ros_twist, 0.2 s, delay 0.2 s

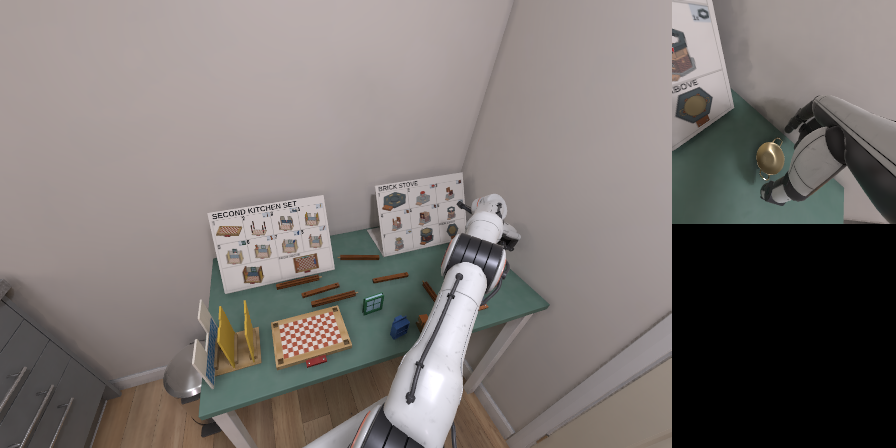R 442 -780 62, 0 -1 -100, -2 -100 1, 73, tips 22 2 177, 21 131 178, 9 62 106, -14 57 93, -30 55 84. Base. Camera 18 113 798, 71 -36 -61, -45 -89 0

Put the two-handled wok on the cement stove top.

twist: {linear: {x: 0.003, y: 0.000, z: -0.044}, angular: {x: 0.00, y: 0.00, z: -0.03}}
gripper: {position: 0.073}
thumb: {thumb_x: 0.000, thumb_y: 0.000, thumb_z: 0.000}
index: {index_x: 0.000, index_y: 0.000, index_z: 0.000}
middle: {middle_x: 0.000, middle_y: 0.000, middle_z: 0.000}
ring: {ring_x: 0.000, ring_y: 0.000, ring_z: 0.000}
little: {little_x: 0.000, little_y: 0.000, little_z: 0.000}
cmd_vel: {linear: {x: 0.000, y: 0.000}, angular: {z: 0.00}}
